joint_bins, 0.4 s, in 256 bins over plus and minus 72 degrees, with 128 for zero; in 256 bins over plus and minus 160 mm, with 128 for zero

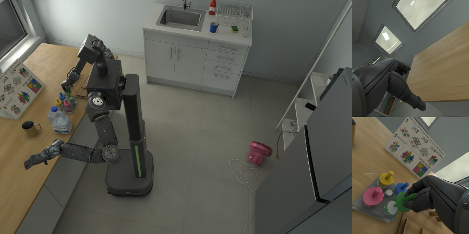R joints 77 64 -113 122 22 -65 100, 456 -264 163, 2 0 -100, 96 -27 2, 6, tips 12 30 105, 20 48 105, 5 48 105, -8 36 47, -18 35 43. L joints -63 56 59 131 43 -45 38, 384 478 319, 33 8 -94, -91 -25 -34, 81, tips 12 8 104, 18 -87 105, 3 -88 106, -10 -88 102, -24 -87 86. Torso joints 925. Base. Camera -336 1173 1611, -4 -64 -77, -100 0 5

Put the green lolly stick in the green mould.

118 123 127 119 118 132 135 0 128 128 128 128 128 128 128 128 128 128 128 128 128 128 128 128 128 128 128 128 128 128 255 128 128 128 128 128 128 128 128 128 128 128 128 128 128 128 128 128 128 128
